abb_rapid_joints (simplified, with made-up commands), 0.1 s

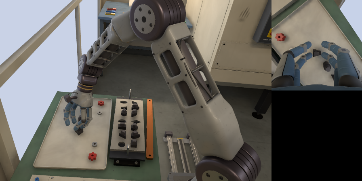R joints 44 38 101 30 49 -31, 755 -319 885, 22 31 -93, 82 -57 0, 26, tips 18 -21 146, 18 21 147, -18 21 147, -18 -21 147. Torso joints 385. Base. Camera 576 342 1518, -7 -83 -56, -100 1 10
MoveAbsJ [44.2,38.1,100.8,29.8,49.0,-30.9], v10, fine, tool0;
g_MoveTo 26.3;
Set_thumb [18.3,-21.4,146.2];
Set_index [18.4,20.9,146.8];
Set_middle [-18.4,21.4,146.6];
Set_ring [-18.4,-21.3,146.6];
Set_torso [385.5];
Set_base [0.0,0.0,0.0];

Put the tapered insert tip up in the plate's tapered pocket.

MoveAbsJ [44.2,39.0,101.2,30.3,47.9,-31.7], v60, fine, tool0;
g_MoveTo 26.2;
Set_thumb [18.3,-21.5,146.2];
Set_index [18.4,20.4,146.1];
Set_middle [-18.4,20.9,146.5];
Set_ring [-18.4,-21.0,146.6];
